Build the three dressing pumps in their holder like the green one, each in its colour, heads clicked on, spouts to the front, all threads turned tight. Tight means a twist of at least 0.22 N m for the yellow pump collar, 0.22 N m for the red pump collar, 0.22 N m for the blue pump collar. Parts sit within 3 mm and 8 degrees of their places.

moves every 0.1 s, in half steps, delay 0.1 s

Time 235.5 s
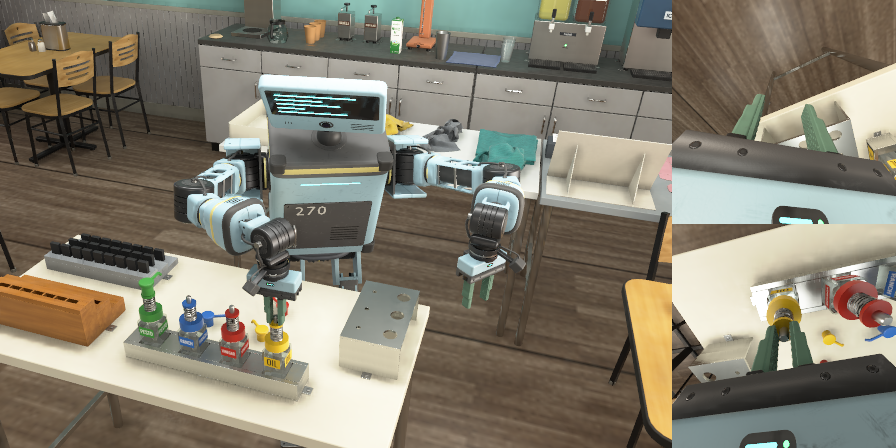C530 R473718518500600501403500526023e419671573 L588714537500600500418500443048e614671609

hold
R500500500
R500488500
R500470502500500500527
R495446505e501470506
R488434513500502500500e495464509
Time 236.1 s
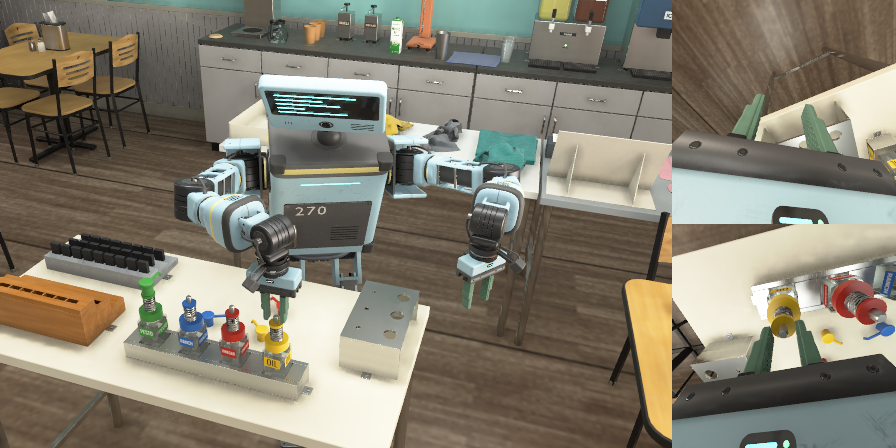C530 R473714518500600501403500526029e420670573 L588714536500600500418500443048e614671609

R472446527500506500500e468468516
R458474543500510500500
R447512554500512500500
R442542559502514500500
R442556561502514500500
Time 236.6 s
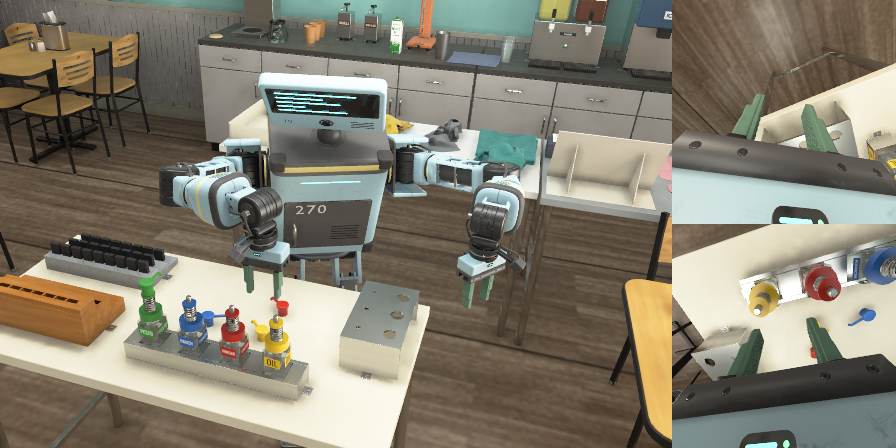C530 R463706529500600500406500534056e403666579 L588714537500600500417500443048e613670609

R442560561500514500500
R442562563500514500500
R442562563502514500500e426526545
R440562563502514500500e431522550
R440560561502514500500
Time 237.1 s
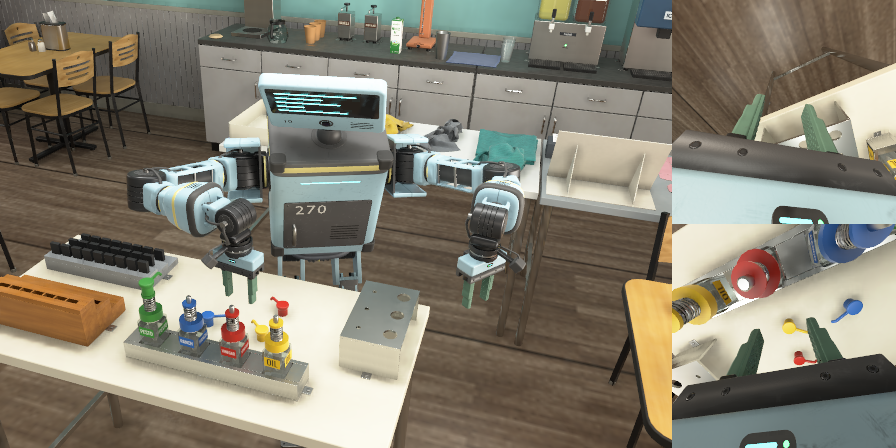C530 R446723546500600500411500546056e381674591 L588715537500600500418500443048e613670609

R442560561500514500500
R442562563500514500500
R440560563502514500500
R440562563502514500500
R444560557500514500500
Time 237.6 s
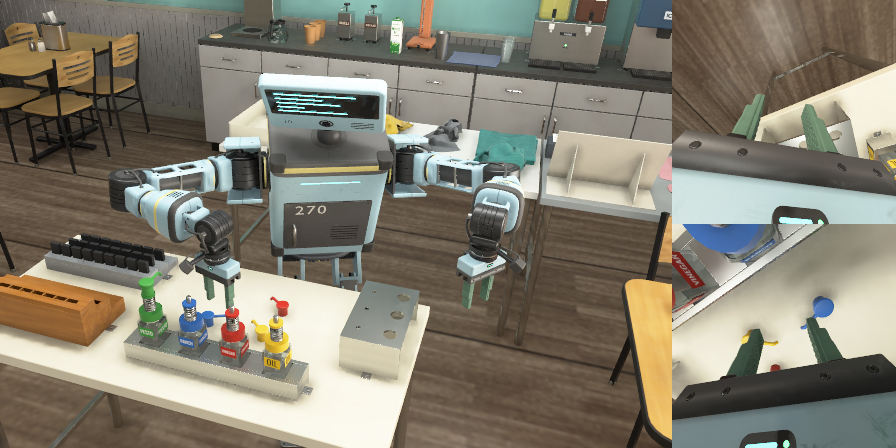C530 R430740563500600500419499558056e365683609 L588714537500600500418500443048e613670609

R453556550500512500500
R470546532
R486534514500502500500
R496518503
R498506500
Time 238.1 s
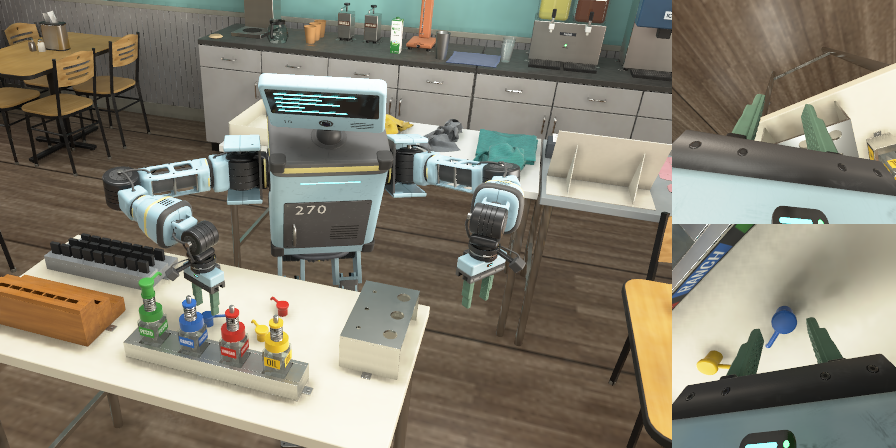C530 R421752572500600500423500564056e359687618 L588714537500600500418500443048e613670609

hold
hold
R500510498500502500500
R502520498
R502524498500502500500
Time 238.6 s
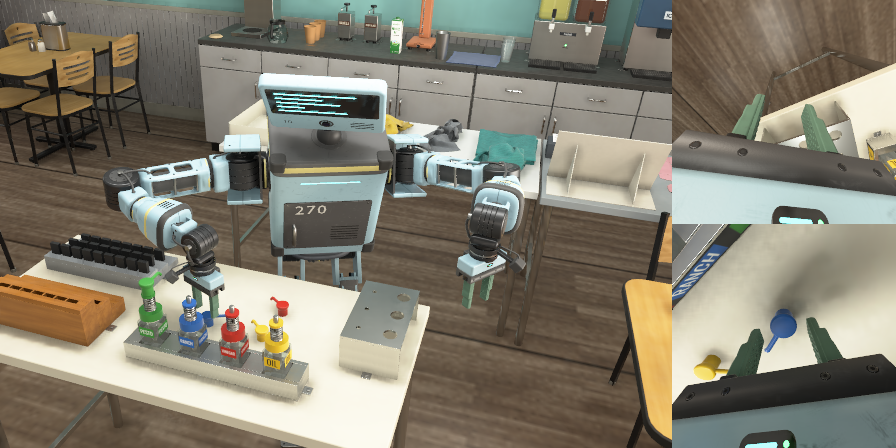C530 R421755572500600500424500564056e360687618 L588714537500600500418500443048e613670609

R500522500
R500520500
R500516500
R500510500
hold
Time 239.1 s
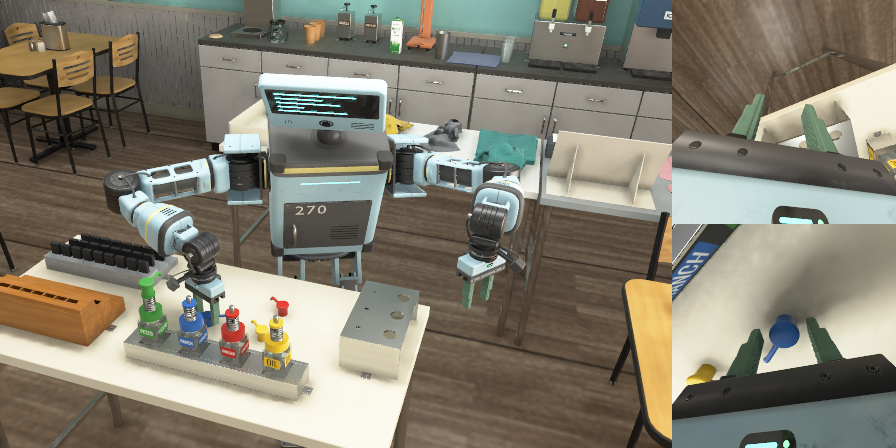C530 R421760572500600500424500565056e360688617 L588714537500600500418500443048e613670609

hold
R500498500500500500471
hold
R500500500
hold
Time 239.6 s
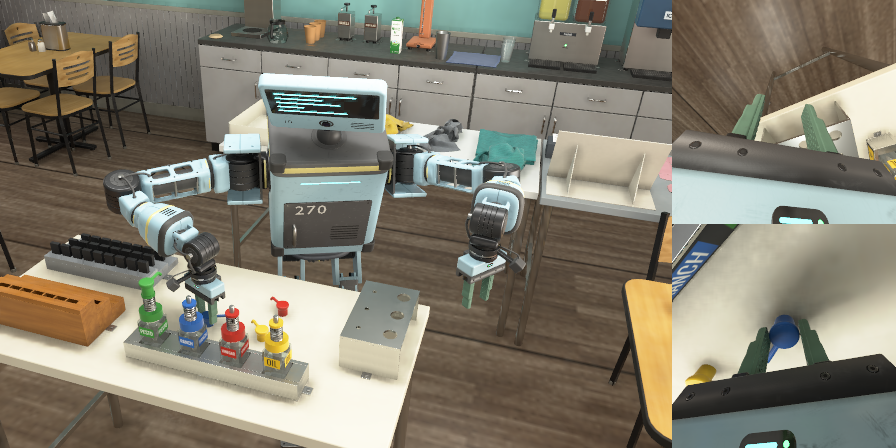C530 R421760572500600500424500565034e360689617 L588714537500600500418500443048e613670609

R500498500
R500486500
R500468498500498500500
R500444484500486500500
R502424468500474500500e506476487
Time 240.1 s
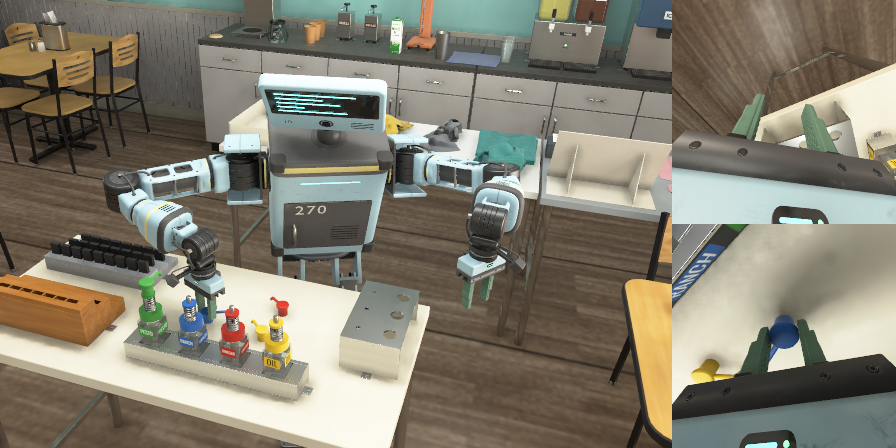C530 R421755571500600500423500563034e360688617 L588714537500600500418500443048e613670609

R501414458500468500500e511468479
R502408454500464500500
R502408454502462500500
R500410454500464502500
R500408454500464500500
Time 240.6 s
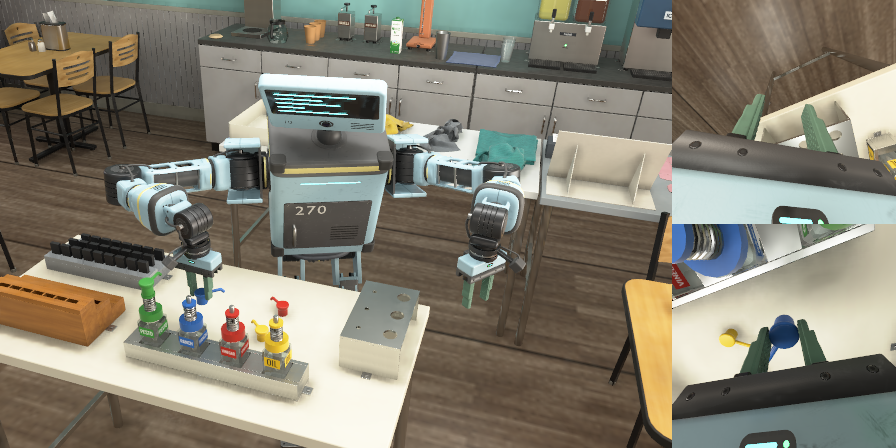C530 R421728558500600500405500532034e364679610 L588714537500600500418500443048e613670609

R502408454500462500500
R502408452500462500500e528462469
R502412454500464502500
R500422456500464502500
R500438456500464500500
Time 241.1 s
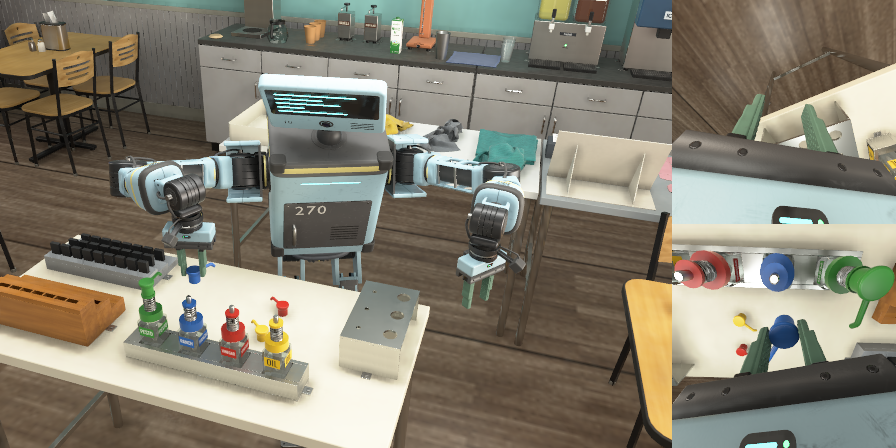C530 R422703546500600501400500496034e372670601 L588714537500600500418500443048e613670609

R500462454498464500500
R502488454498464502500
R502510456500464502500
R501524460500466500500
R500530470498476500500
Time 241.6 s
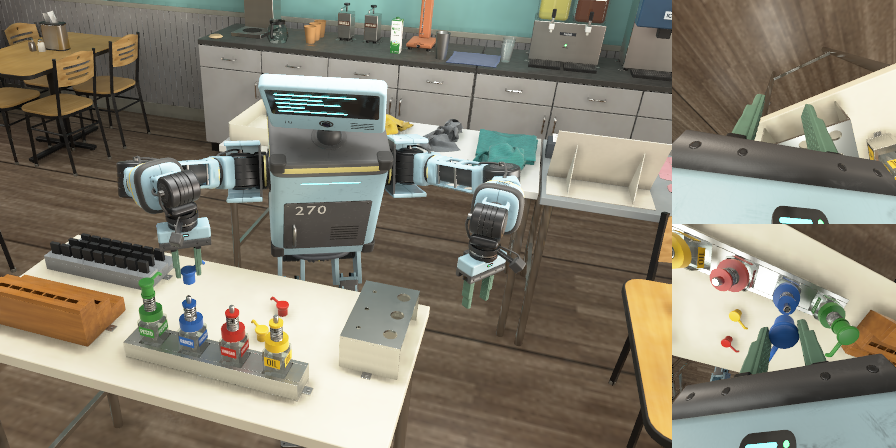C530 R422701534500600501407501463034e380669594 L588714536500600500418500443048e613670609

R500528484498488500500e502504496
R501520494
R500512500500498500500
hold
R500502500
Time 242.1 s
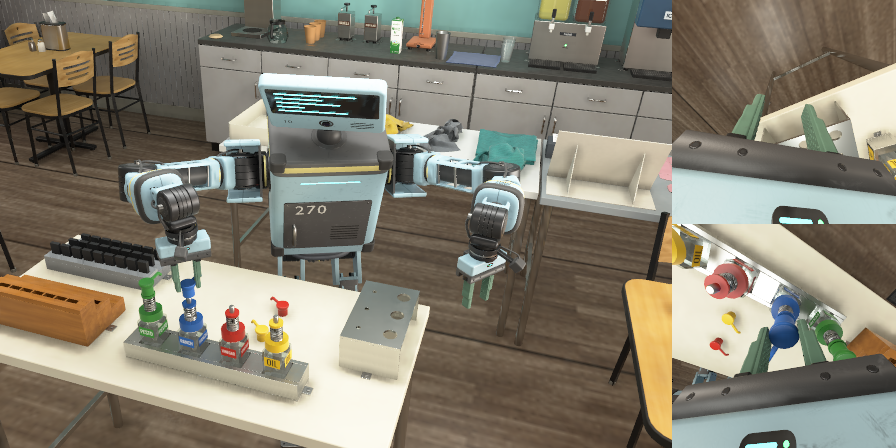C530 R422706532500600501409501457034e380670593 L588714537500600500418500443048e613670609

hold
hold
R497504506500502500500
R495508511
R494510513
R497510510
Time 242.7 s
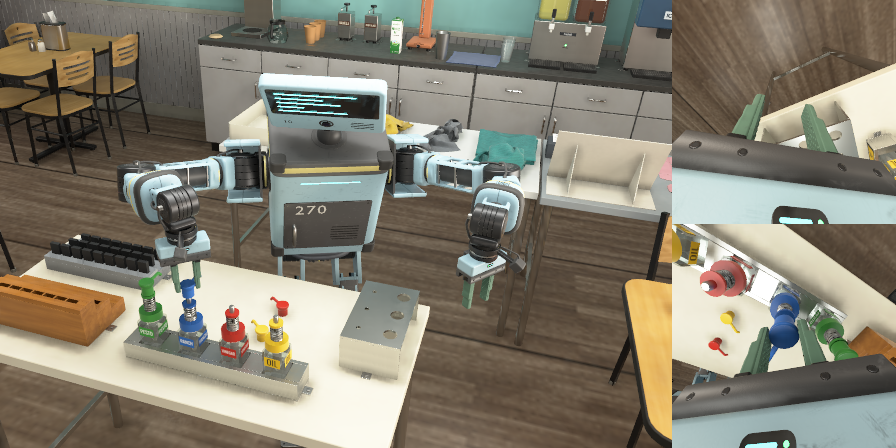C530 R421707534500600501409500458034e378671595 L588714537500600500418500443048e613670609

R498512504
R500514500
R500510500
hold
hold
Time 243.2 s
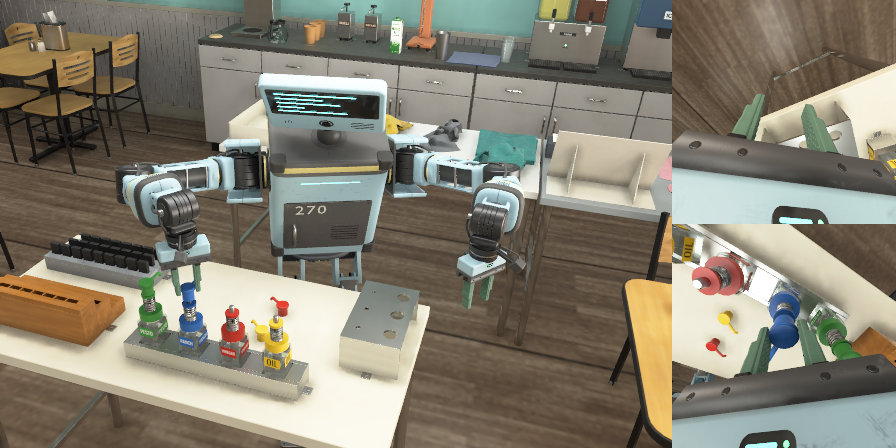C530 R421710534500600501409500458034e377672595 L588714536500600500418500443048e613670609

hold
R500506500
R500516500
R500524500
R500530500
R500530500
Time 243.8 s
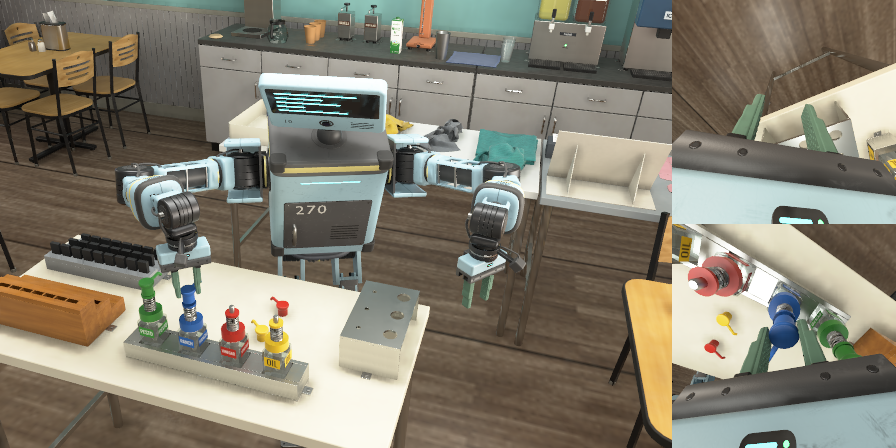C530 R421712534500600500409500458034e377673595 L588714537500600500418499443048e613670609

R500536500
R500540500
R500542500
R500536500
R500536500504500501504
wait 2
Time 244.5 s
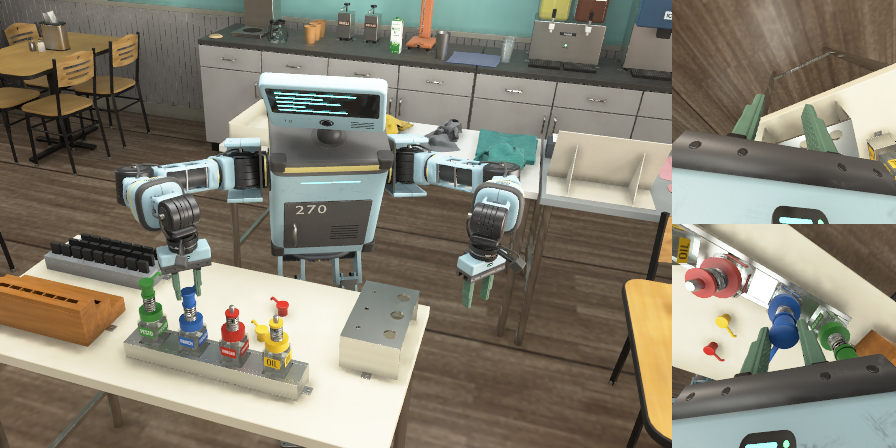C530 R421713534500600499409500459034e376674596 L588714537500600500418499443048e613670609

hold
hold
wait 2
R500528500
R500520500
R500512500
